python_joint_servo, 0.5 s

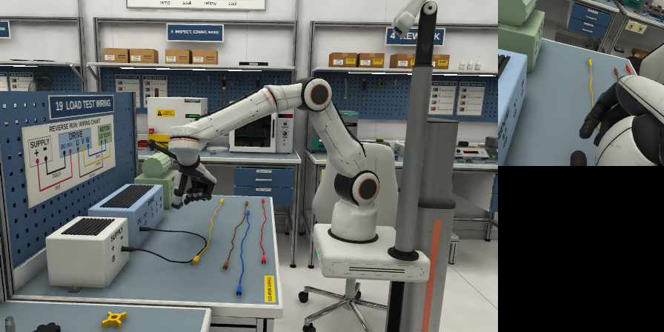R joints -24 27 87 -69 103 116, 638 86 95, 27 -10 -96, -32 -95 0, 9, tips 24 45 154, 25 89 157, 9 62 105, -14 57 94, -30 56 84. Torso joints 444. Base. Camera 357 1267 467, 6 -98 -19, -100 -6 2
arm.servo_j([-0.426, 0.466, 1.526, -1.198, 1.793, 2.032])
arm.gripper.move(0.009)
arm.move_thumb(0.024, 0.045, 0.154)
arm.move_index(0.025, 0.089, 0.157)
arm.move_middle(0.009, 0.062, 0.105)
arm.move_ring(-0.014, 0.057, 0.094)
arm.move_little(-0.030, 0.056, 0.084)
torso.move(0.444)
base.move(0.000, 0.000, 0.000)

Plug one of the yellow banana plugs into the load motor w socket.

arm.servo_j([-0.249, 0.476, 1.528, -1.214, 1.937, 2.138])
arm.gripper.move(0.008)
arm.move_index(0.024, 0.089, 0.156)
arm.move_middle(0.009, 0.062, 0.106)
